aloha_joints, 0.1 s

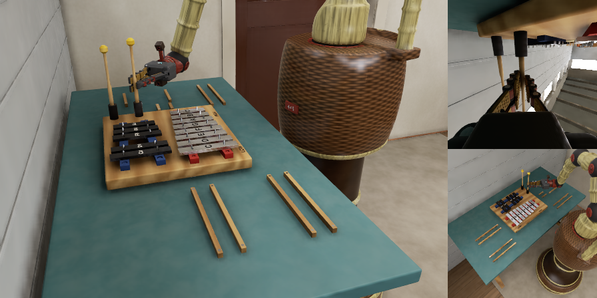R joints 49 43 56 60 92 89 20, 608 -241 132, 78 63 0, -63 78 0, 11. Torso joints 272. Base. Camera 968 864 488, -46 -76 -46, -85 52 -1
[0.854, 0.759, 0.986, 1.045, 1.609, 1.560, 0.346, 0.08, 0.272, 0.000, 0.000, 0.000]

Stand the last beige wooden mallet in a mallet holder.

[0.854, 0.774, 0.983, 1.035, 1.609, 1.560, 0.342, 0.00, 0.272, 0.000, 0.000, 0.000]
